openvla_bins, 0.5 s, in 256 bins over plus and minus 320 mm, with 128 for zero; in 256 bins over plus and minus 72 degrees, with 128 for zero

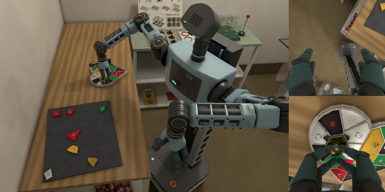R -267 -142 1498, 2 70 72, -41 -65 65, 10, tips 19 -14 130, 19 13 130, -19 7 128, -19 -7 129. L 95 213 804, -4 71 70, -58 -58 56, 112, tips 19 66 131, 19 -66 131, -19 -66 131, -19 66 131. Base. Camera 995, 4 -72 -70

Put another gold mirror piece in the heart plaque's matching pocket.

128 129 129 128 128 128 0 128 126 128 128 131 129 128 129 128 128 128 128 128 128 128 128 128 128 255 128 128 128 128 128 128 128 128 128 128 128 128 128 128 128
